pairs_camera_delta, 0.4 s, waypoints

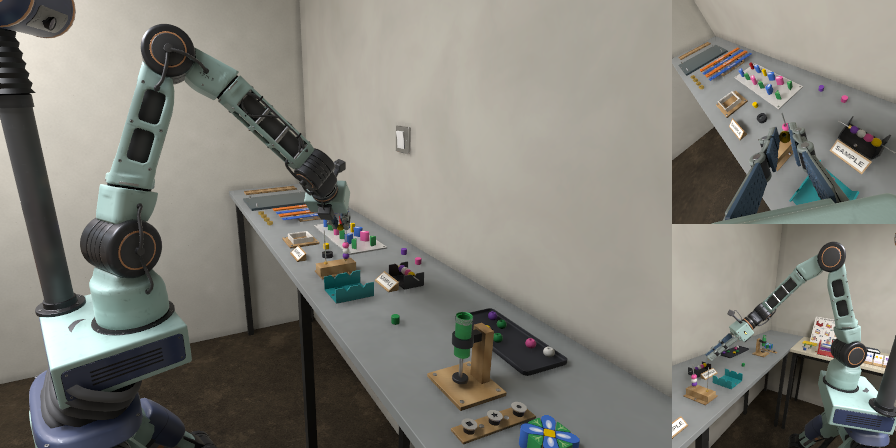R 11 -4 1199, 20 40 89, 97 4 -24, 19. Base. Camera 516, -3 -96 -30

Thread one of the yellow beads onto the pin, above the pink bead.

position x=+8 y=-7 z=+26 grip=-5 | base forward=+0 left=+0 turn_left=+0.0
